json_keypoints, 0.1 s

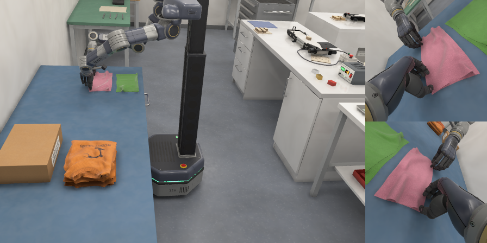R 529 -136 817, 1 6 -100, 10 99 6, 29, tips 15 24 124, 21 67 125, 4 67 125, -13 68 122, -27 70 109. L 533 72 817, 1 -7 -100, -10 99 -7, 32, tips 15 -21 124, 21 -68 125, 4 -68 125, -13 -68 122, -28 -71 109. Base. Camera 296 1975 1727, -16 -84 -52, -99 14 7
{"right": {"points": [528.2, -143.8, 937.0, 526.7, -160.5, 815.7, 531.8, -112.1, 818.8], "thumb": [15.2, 23.5, 123.6], "index": [21.1, 67.2, 125.2], "middle": [3.8, 67.3, 125.3], "ring": [-12.5, 67.6, 121.7], "little": [-27.5, 70.1, 109.4]}, "left": {"points": [531.7, 80.2, 937.2, 530.1, 98.1, 815.8, 535.4, 46.6, 819.2], "thumb": [14.9, -21.2, 123.5], "index": [21.1, -68.0, 125.2], "middle": [4.0, -68.3, 125.2], "ring": [-12.6, -68.5, 121.8], "little": [-27.9, -70.7, 109.2]}, "base": [0.0, 0.0, 0.000]}

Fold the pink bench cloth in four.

{"right": {"points": [528.7, -145.4, 936.4, 526.4, -168.4, 814.7, 532.8, -107.5, 818.5], "thumb": [15.2, 14.3, 123.7], "index": [21.1, 70.6, 125.2], "middle": [3.8, 70.7, 125.3], "ring": [-12.5, 71.1, 121.7], "little": [-27.6, 73.0, 109.4]}, "left": {"points": [532.4, 81.6, 936.4, 530.0, 103.8, 814.6, 536.3, 42.5, 818.9], "thumb": [15.0, -14.0, 123.5], "index": [21.1, -70.7, 125.3], "middle": [4.0, -70.9, 125.2], "ring": [-12.6, -71.3, 121.8], "little": [-27.8, -73.3, 109.2]}}
